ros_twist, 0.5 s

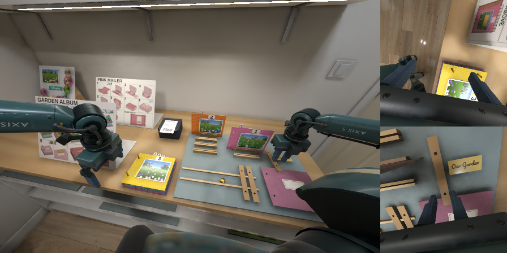R 310 -513 66, 0 0 -100, -44 -90 1, 28. L 449 143 135, 9 15 -98, 86 -51 0, 108. Base. Camera 111 -29 511, 75 -27 -61, -34 -94 0

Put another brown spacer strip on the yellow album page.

right_twist: {linear: {x: 0.021, y: -0.015, z: -0.066}, angular: {x: 0.00, y: 0.00, z: 0.00}}
right_gripper: {position: 0.028}
left_twist: {linear: {x: 0.000, y: 0.000, z: 0.000}, angular: {x: 0.00, y: 0.00, z: 0.00}}
left_gripper: {position: 0.108}
cmd_vel: {linear: {x: 0.000, y: 0.000}, angular: {z: 0.000}}
